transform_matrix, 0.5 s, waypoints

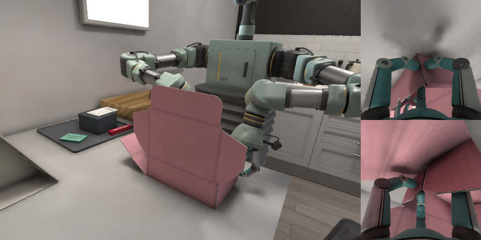R 545 -15 33, 41 10 -91, -24 97 0, 19, tips 0 -18 133, 15 9 133, -15 9 132. L 444 194 30, 32 -7 -95, 41 91 7, 16, tips 0 17 130, 11 -6 127, -16 -8 131. Base. Camera 978 379 381, -76 -56 -34, -61 79 5
right matrix: -0.879 -0.243 0.411 0.545 -0.220 0.970 0.103 -0.015 -0.424 0.001 -0.906 0.033; gripper: 0.019; thumb: 0.000 -0.018 0.133; index: 0.015 0.009 0.133; middle: -0.015 0.009 0.132
left matrix: -0.857 0.405 0.318 0.444 0.406 0.911 -0.069 0.194 -0.318 0.070 -0.946 0.030; gripper: 0.016; thumb: 0.000 0.017 0.130; index: 0.011 -0.006 0.127; middle: -0.016 -0.008 0.131
base: 0.000 0.000 0.000

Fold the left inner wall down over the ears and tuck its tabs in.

right matrix: -0.890 -0.243 0.386 0.535 -0.217 0.970 0.111 -0.002 -0.402 0.015 -0.916 0.070; gripper: 0.023; thumb: 0.000 -0.020 0.133; index: 0.017 0.010 0.133; middle: -0.017 0.010 0.133
left matrix: -0.860 0.403 0.313 0.444 0.403 0.913 -0.065 0.194 -0.312 0.070 -0.947 0.025; gripper: 0.000; thumb: 0.000 0.003 0.120; index: 0.004 -0.003 0.127; middle: 0.001 0.006 0.114
